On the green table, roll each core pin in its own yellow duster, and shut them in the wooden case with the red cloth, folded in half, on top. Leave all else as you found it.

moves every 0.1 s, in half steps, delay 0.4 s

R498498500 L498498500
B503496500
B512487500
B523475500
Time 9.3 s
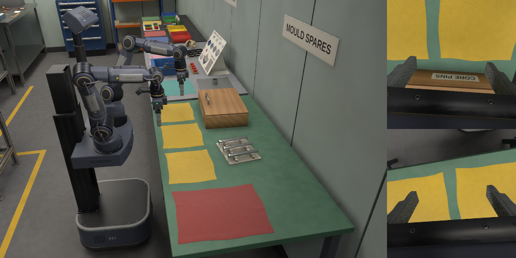C531 R452695595500600500490500599110e377627574 L477695683500600500490500599110e404631713

B532465500
B537459500
B537458500
B532464500
B524473500
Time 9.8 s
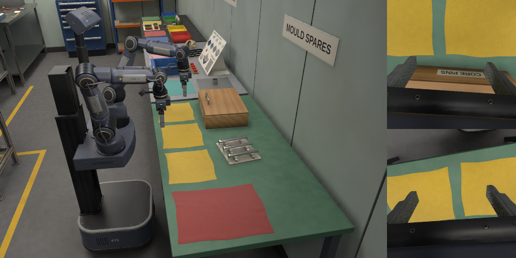C531 R459694589500600500490500599110e382627570 L483695678500600500490500599110e409631709

B514485500
hold
hold
hold
hold
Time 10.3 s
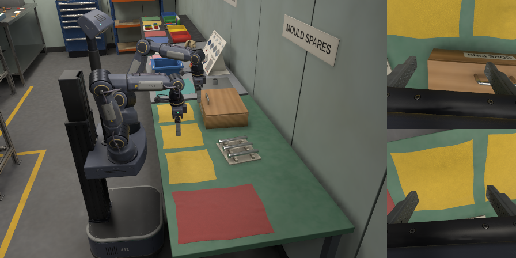C531 R478695572500600500490500599110e402627552 L502695660500600500490500599110e429631691

hold
hold
hold
L499500506504506497497
L498500512505514495490
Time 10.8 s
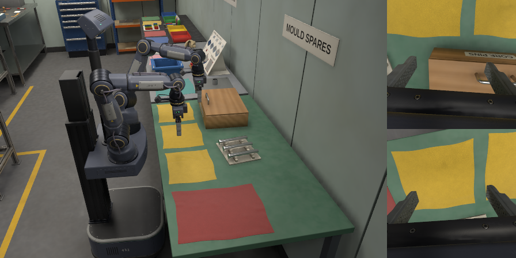C531 R477695572500600500490500599110e402627552 L502695661500600500490500599110e430631691

L499500520509522493500
L500500526511528490484
L500500526512530488500
L500502526512530488492
L499500524514530488500
L502500526515530490494
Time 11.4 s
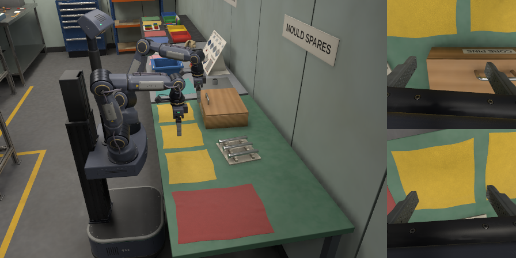C531 R477695572500600500490500599110e402627552 L502695663504600505501495600103e427630692

L501500524513530490500
L500502526512530488494
L500500526512532488500
L499498524513532490493
L501500524513530490500
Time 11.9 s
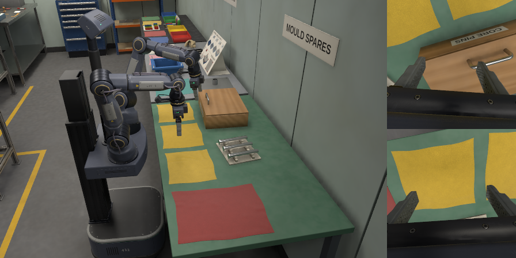C531 R477695572500600500490500599110e402627552 L502696670516598514526482595082e422629695

L501500524514530488494
L499500524514530488500
L499500522512530488494
L499500522513530490500
L501500524513530490494
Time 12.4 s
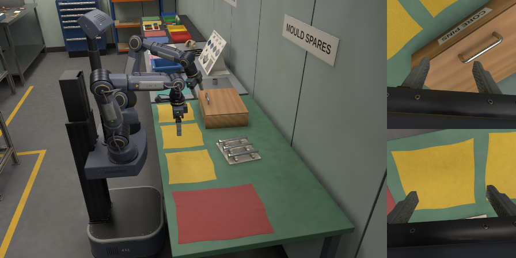C531 R477695572500600500490500599110e402627552 L503696676530594518549468581063e415627699

L501498524512530488500
L501500524512530488494
L503502522512530488500
L507508521513530490496
L511512523513530490500
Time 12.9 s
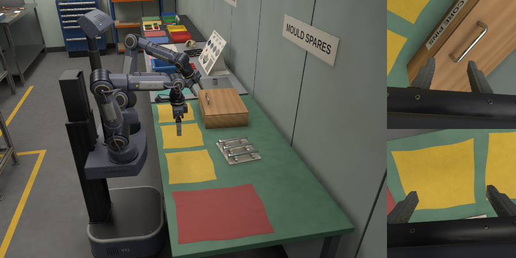C531 R477695572500600500490500599110e402627552 L504697682544588519565454561051e408626703

L515516522512530488496
L517518522512530488500
L517520522512530488496
L517518520513528490500
L512516516511524492500
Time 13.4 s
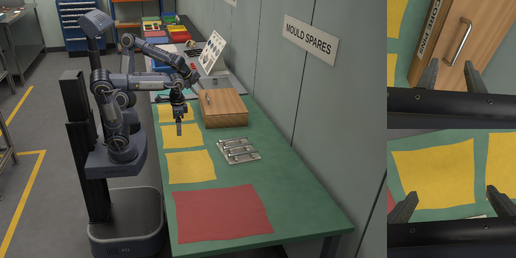C531 R477695572500600500490500599110e402627552 L506699688557581515573442536037e403626706

L510512513507518493500
L505508509505512495500
L503504506504506497500
hold
hold
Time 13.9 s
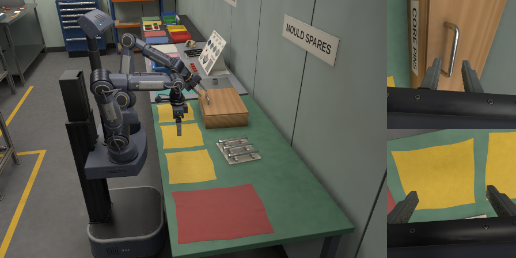C531 R477695572500600500490500599110e402627552 L510704693566575508574433512033e404627708

hold
hold
hold
L496496501
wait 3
L506506499
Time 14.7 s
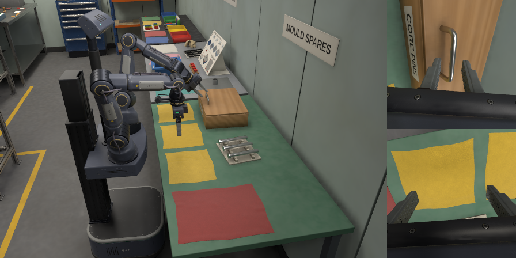C531 R477695572500600500490500599110e402627552 L511705694568573507573432507033e404627708

L512514500500500500497
L520522501
L523526503
L523526503
L521522503
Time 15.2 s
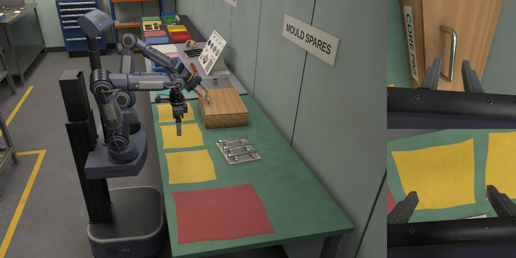C531 R477695572500600500490500599110e402627552 L512706694568573507573432507033e406627708

L516516502
L510512503
hold
hold
L500502502
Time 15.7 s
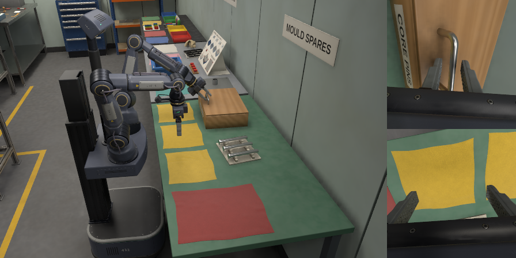C531 R477695572500600500490500599110e402627552 L518712694568573507573432508030e414628706

L500502502500500498495
hold
hold
L500502502500500500500
L500500498500500500495
hold
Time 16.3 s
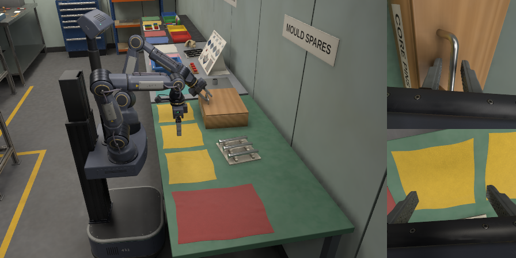C531 R477695572500600500490500599110e402627552 L519713694568573507573432508030e414629706

L498498500500500500495
hold
L498496500500500500495
hold
L496500499500500500497
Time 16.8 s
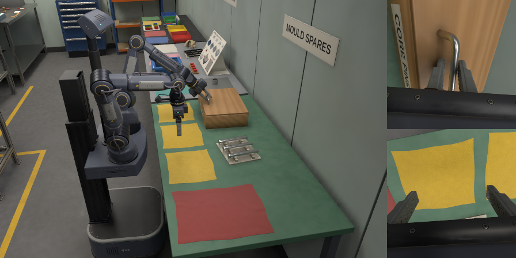C531 R477695572500600500490500599110e402627552 L519713694568573507573432508015e415629706

hold
hold
hold
hold
hold
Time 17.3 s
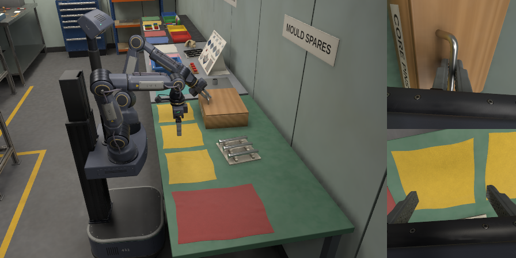C531 R477695572500600500490500599110e402627552 L519713694568573507573432508010e415629706

L498494500
L498488500
L500480500
L502474500
L506468501
L508462501
L512458500
L514454502
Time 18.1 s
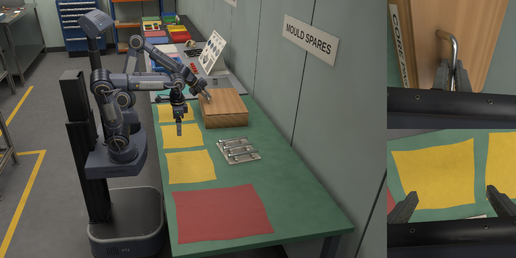C531 R477695572500600500490500599110e402627552 L520711694567573507573432508010e414629707

L516456502500500498500
L518458501
L514468502
L512476502
L508486501
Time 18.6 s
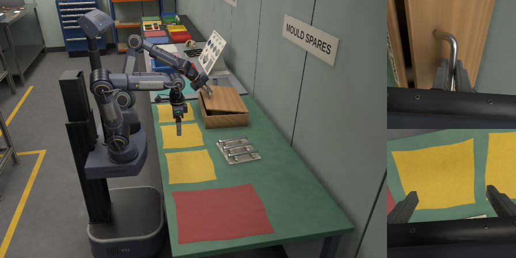C531 R477694572500600500490500599110e402627552 L522701695567574507573432507010e412629708

hold
L500498500
hold
R500498500
R507498507499494494500 L502496500
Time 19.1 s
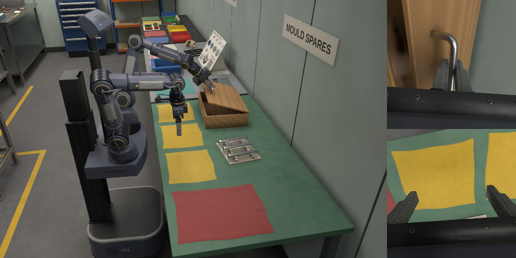C531 R477694572500600500490500599110e402627552 L525695695568573507573432507010e413629708

R514496514501488490496 L502494500
R524494523502480484500 L506490501
R532490526501476480493 L508488501
R537490529501474478500 L510482501
R537490531501474478494 L514480502
R535490531501474478500 L516476502
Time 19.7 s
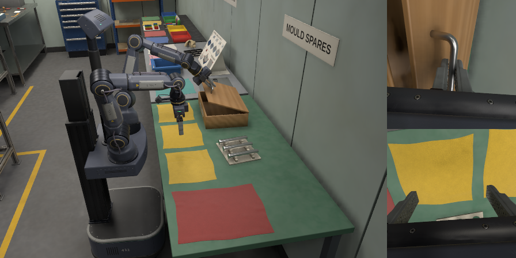C531 R480694575506600501482500598110e402627552 L526694695568573507573432507010e413629708

R535490531501474476500 L520474501
R537490531501474476500 L525470502
R535490531501474478495 L525470502
R535490531501474478500 L527470502
R535490531501474478497 L529470502
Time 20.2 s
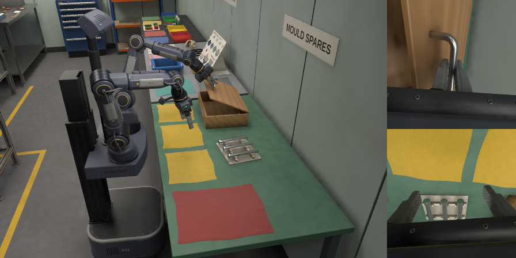C531 R490692583525597505460506592100e403627552 L530689695568573507573432507010e415629708

R535488531501472476500 L533470503
R533488532501474478497 L533472503
R533488532501474478500 L533476503
R535488533503474477500 L533476503
R535488533502474475500 L531480502
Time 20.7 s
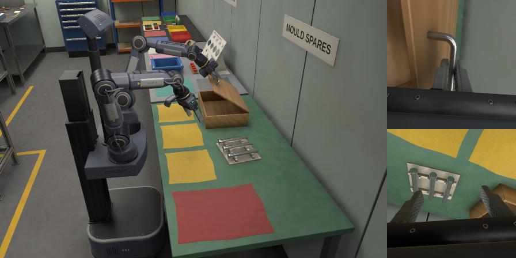C531 R500689591542590513442515580092e404627552 L537682696568573507573432507010e420631707

R533488534501474478495 L529482502
R533488532501474478500 L527486502
R533488532501474478497 L524486501
R533488532501474476500 L520490501
R531488534501474476497 L516492500
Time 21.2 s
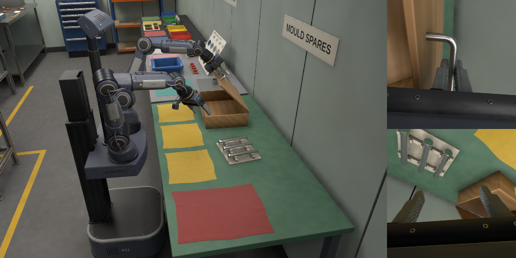C531 R509687599554580525429527565084e407627552 L544676697568573507573432507010e427634706

R531486534501474478500 L510496501
R533486536501474478500 L506498499
R541488543501474478500
R547488548501474480497 L502500498
R556486554501476480500
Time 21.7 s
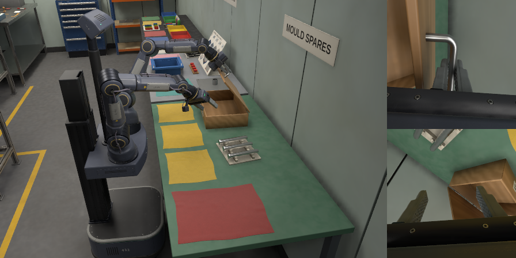C531 R517684608562568539423542548078e412627553 L549674698568573507573432507010e432636705

R561486560501478480500
R564486563501478480500
R564486563501478482497
R566488563501478482500
R564488563501478480500
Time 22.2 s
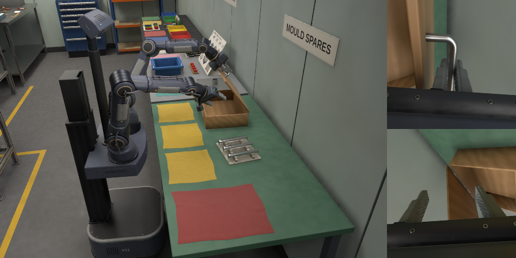C531 R531681621563557553423556531075e426630554 L550673698568573507573432507010e432636705

R559488556501480482500
R550488549502482484500
R536490537502486488500
R524492527501490492497
R512494512501496496497
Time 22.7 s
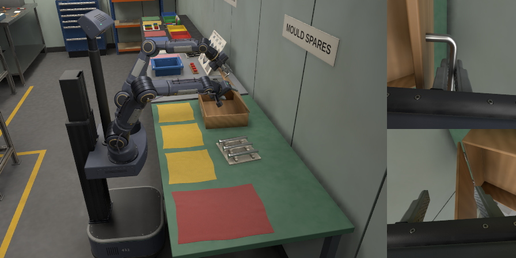C531 R546678636560547565428567518072e443637556 L550673698568573507573432507010e432636705

R503496504502500498497
R498500498500500498497
hold
R498498500500500500500
R498498500
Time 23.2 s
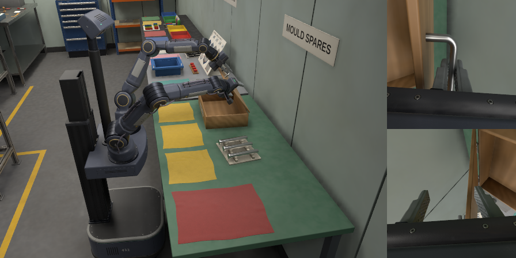C531 R554677643557542570432572512069e455644558 L550673698568573507573432507010e432636705

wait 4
R496496499
hold
hold
hold
R501506508
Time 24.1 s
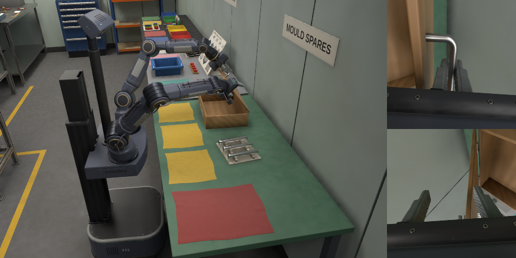C531 R554677643557542570432572512069e455644558 L550673698568573507573432507010e432636705

R505516518500500500495
R508526527
R511532531500500498491
R509534535
R509534535500500498487
R509532531500500500500
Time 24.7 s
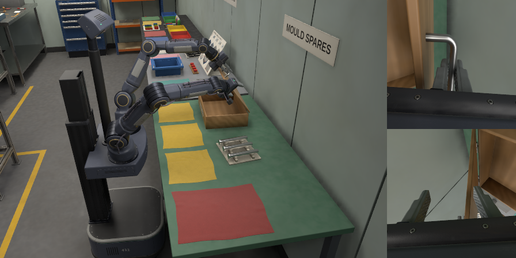C531 R554679646557542570432572512069e457646560 L550673698568573507573432507010e432636705

R506528527500500502493
R503522520
R502514512
R499506506
R498500502
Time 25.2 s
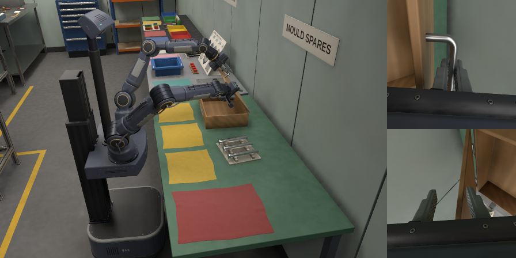C531 R557688654557542570432573511041e463650566 L550673698568573507573432507010e432636705

hold
hold
L500502498500500500511
hold
hold
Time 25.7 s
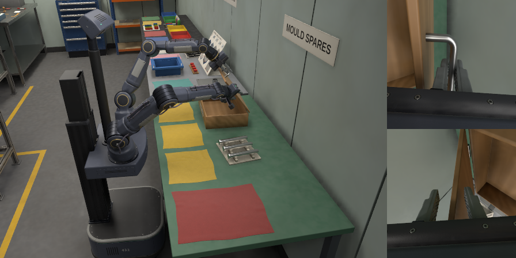C531 R558691657557542570432572512040e464651567 L550673698568573507573432507010e432636705

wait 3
L494494499
L486484498
L473470498
L463460497500500498503
L457454496500500500507
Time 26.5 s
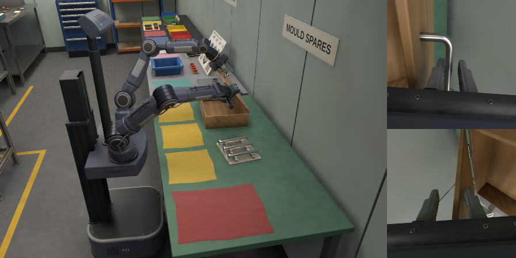C531 R558691657557542570432572512040e464651567 L550674698568573507573432507021e432636705

L457452494
L461458496500500500507
L465464495
R500498500502502500500 L471470496
L477478497
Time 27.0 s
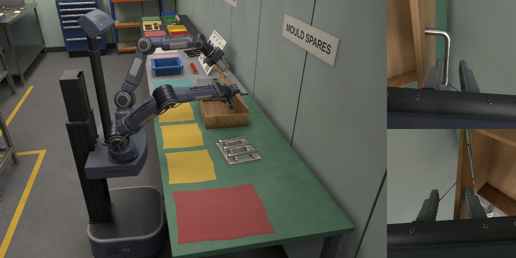C531 R557691657557543570432572511040e464650567 L541664697568573507573432507028e425632705

L486488498
L492494499
hold
hold
R502494500502502500500
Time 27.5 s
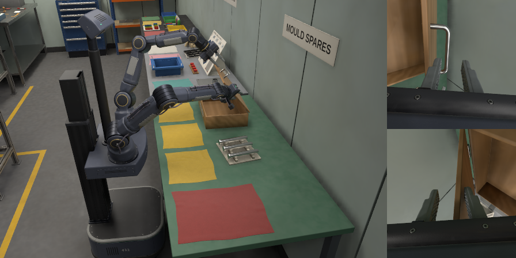C531 R557691657557542570432572512040e464651567 L535658696568573507573432507032e420630706

R506492499506502501503
R512488500510504503500
R514488500513506504504
R516486502515506504500
R516488502517506506500
R516488502517506506500
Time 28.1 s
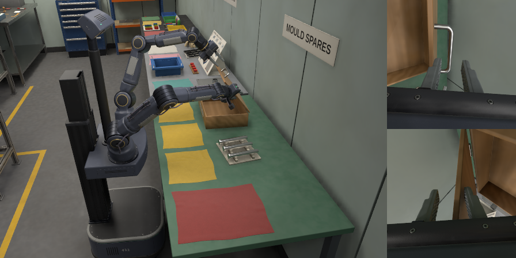C531 R559690657557541571431571516040e465652567 L535658696568573507573432507032e419630706

R516488502517508506504
R517488504517506508500
R517490504517506508500
R516490502520506509500
R516490502522508509503
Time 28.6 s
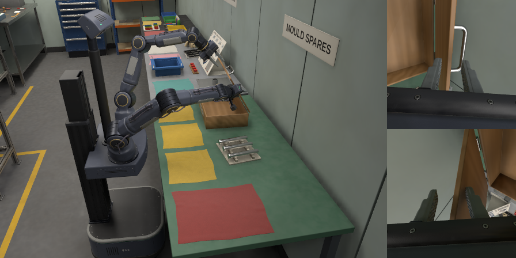C531 R563688657559535573429565527049e467655566 L535658696568573507573432507032e419630706

R519490503524508511500
R517492504524506511500
R515492504526506512500
R517492504526506512504
R517492504526506514500
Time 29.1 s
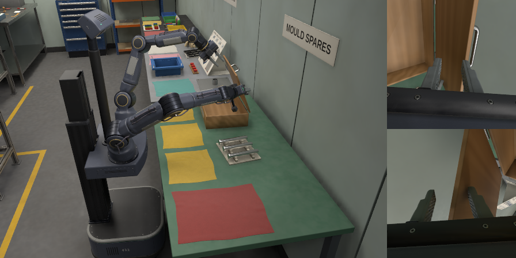C531 R568685658561526575426551543052e471660566 L535658696568573507573432507032e419630706

R519492503526506514500
R517492504527504516500
R519496503527504516500
R519494503527504518500
R519494503527504518500
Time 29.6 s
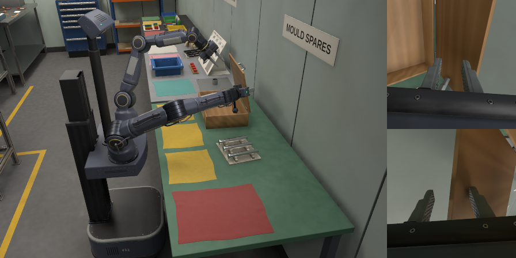C531 R573684659562516577423530556056e475668565 L535658696568573507573432507032e419630706

R518494501527502518500
R518496501527502518503
R516498500522502515500
R512496502518502514500
R510498501512502510500
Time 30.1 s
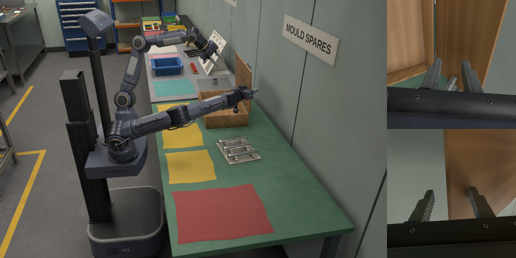C531 R578683660563508578422503563056e479675567 L535658696568573507573432507032e419630706

R506498501509500507500
R502500500505500503500
R500498498
hold
hold
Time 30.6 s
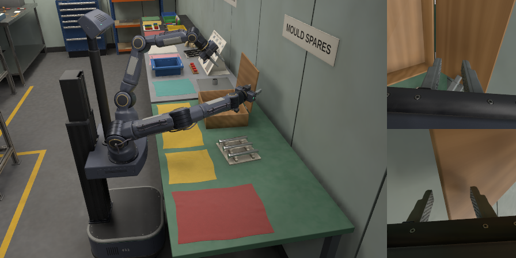C531 R582683661563504578424485563059e481679569 L535658696568573507573432507032e419630706

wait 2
R497498480 L488502498499500506503
R496498458 L475508498498500512500
R494498432 L461514494497500521500
R489500425500500502500 L453518495498500527505
R482502430493502509500 L449520493498500531500
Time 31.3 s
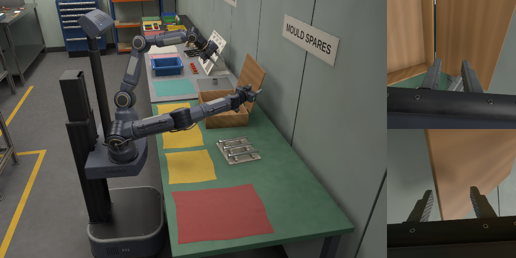C531 R582683660563504578424484563059e481679569 L534658696567574507574433507032e419630706

R474508445484504518500 L449520495498500529500
R465508457481506523500 L447520496496500529500
R462510461479506525497 L447520496496500529503
R462512459478508527500 L447522496498500531500
R462512461480508527500 L447518496498500529500
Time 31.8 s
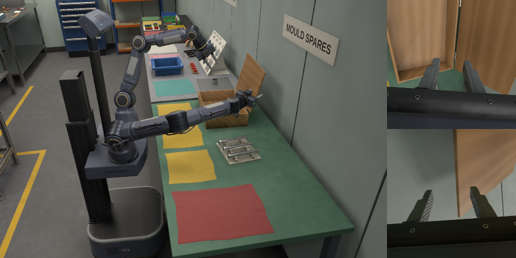C531 R579684643564512576426483565059e475672557 L524663695549587505587451509037e419630706

R462512461480508527500e455432535 L447518496498500529500
R462510459480508527500e459442536 L447518496496500531503
R460510459477508526500e460450534 L447520496496500531500
R460512459477508526500e468462529 L447520494496500529500
R460512461480506527500e474470528 L446524492498500525500
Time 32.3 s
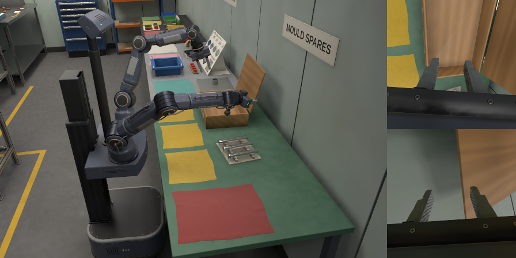C531 R570687633563539567435479573056e463651561 L510668693526597502596474510040e420630705

R462514461480506527500e479478525 L444528490499500520500
R463520465478508527500 L442534490500500512500
R463526471477508526497 L441540486
R464528477479506525500 L441544486
R464532477479506525500 L441548484
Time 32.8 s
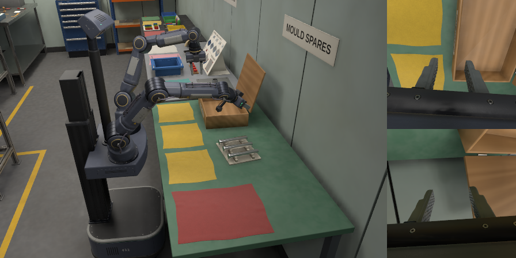C531 R561690622555564554445479581056e454641568 L497674692502600500599498510043e420630706

R464532475480508527500 L441548484
R464532475480508527500 L441546484
R464530475479508525500 L441546484
R464528477477506526500 L441546484500500502497
R464528475478508527500 L439548485
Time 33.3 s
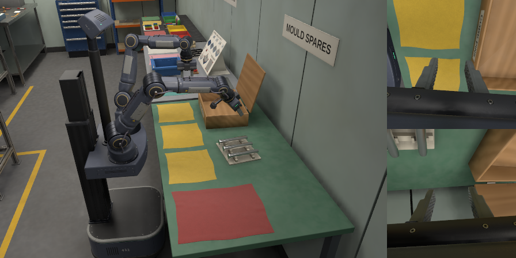C531 R552698616540584537455483588053e453639574 L483686688501600500599499510043e406628708

R464530475480508527500 L439548485500500500500
R464528475479508525500 L441546484
R464526475479506525500 L441546484
R467524479481506523500 L447542485
R471522480485506520497 L454536487
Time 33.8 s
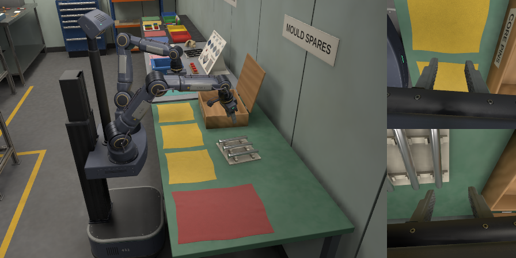C531 R543706609521596518464491593053e455640580 L468699684500600500599500510040e395627709

R478514485488504516500 L464526489
R482510488492502511500 L473518494
R489506496495502507500 L485510496
hold
R498498500500500500500
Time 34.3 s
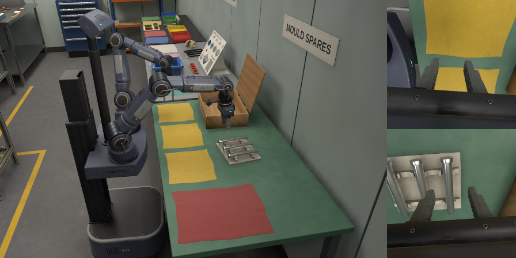C531 R536712604503600502470499595053e458643584 L455709681500600500599500510040e386627710

hold
hold
hold
R508510501
R521524503500500500496
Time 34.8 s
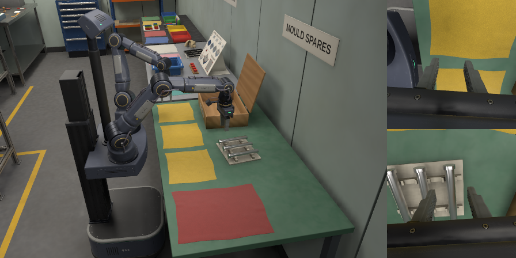C531 R534713603500600500471500596050e459644585 L454711680500600500599500510040e386627710

R533538507
R540546508500502500494
R538552509
R531554506500502498495
R519552503
R508548501
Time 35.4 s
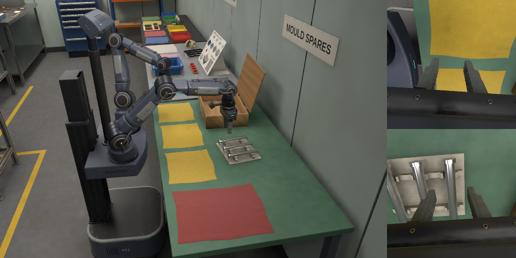C531 R541719605500600500471500596047e465650587 L454711680500600500599500510040e386627710

R502540500
R502528500
R500512500
hold
hold
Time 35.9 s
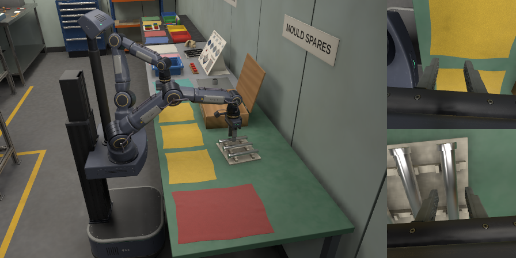C531 R546733606500600499472501596042e470658589 L454711680500600500599500510040e385627710

R498498498500498500460
R498498498500498500460
R498498500500500500460
R498498500
R498498500500500500473
hold
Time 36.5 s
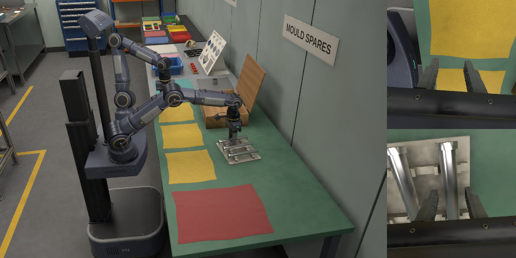C531 R546734606500600500471501596042e471658589 L454711680500600500599500510040e386627710

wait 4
R498478500
R496458501
R488440504502496500500 L498498500
R477438505502490500500
R461454512500480500500
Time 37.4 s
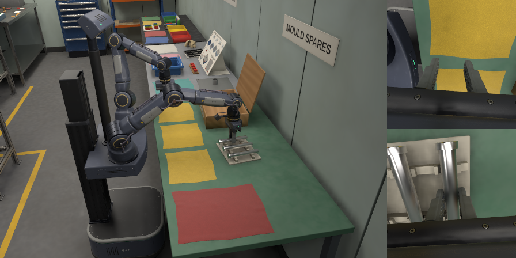C531 R546734606500600499472500596021e471658589 L454711680500600500599500510040e386627710

R450474517500470500500
R442486521500466500500
R440488519500466498500
R436490519500466500500
R436490519500466500500
